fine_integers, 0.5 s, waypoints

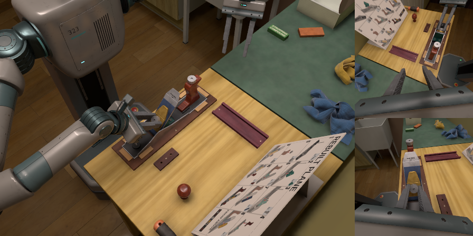R 421 -12 74, 1 71 -71, 97 -18 -17, 26. L 471 323 193, 25 -44 -86, -87 -50 0, 58. Base. Camera 906 -346 959, -41 37 -83, 70 71 -3
42100,-1217,7439,-19433,-14972,-6302,2602,47066,32316,19288,24250,-14058,6536,5816,0,0,0

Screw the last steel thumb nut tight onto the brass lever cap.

42101,-1242,7464,-19609,-14705,-6153,3702,47069,32340,19280,24250,-14057,6537,5816,34,13,-3
